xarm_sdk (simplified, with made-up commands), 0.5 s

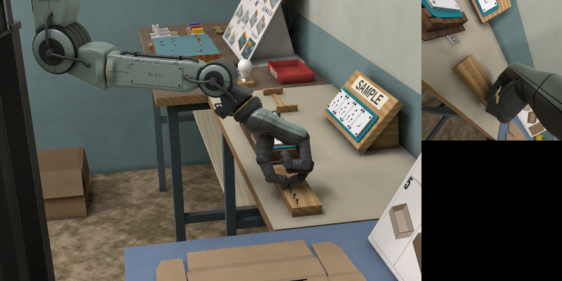R 540 -107 28, 10 -43 -90, 97 24 0, 0, tips 22 47 129, 25 65 131, 8 53 89, -13 49 79. Base. Camera 528 -1388 619, -10 93 -36, 99 9 -4
arm.set_servo_cartesian([539.9, -106.9, 28.1, 179.9, 26.1, 103.7])
arm.set_gripper_position(0)
arm.move_thumb(21.9, 47.3, 128.8)
arm.move_index(24.8, 65.3, 131.1)
arm.move_middle(8.3, 52.9, 88.9)
arm.move_ring(-13.2, 48.9, 79.1)
base.move(0.0, 0.0, 0.0)

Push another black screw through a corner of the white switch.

arm.set_servo_cartesian([536.9, -88.9, 55.6, 179.9, 26.1, 103.7])
arm.move_thumb(21.9, 49.1, 127.5)
arm.move_index(24.7, 63.4, 129.8)
arm.move_middle(8.3, 52.0, 85.2)
arm.move_ring(-13.2, 48.9, 75.7)
base.move(0.1, 0.0, 0.0)
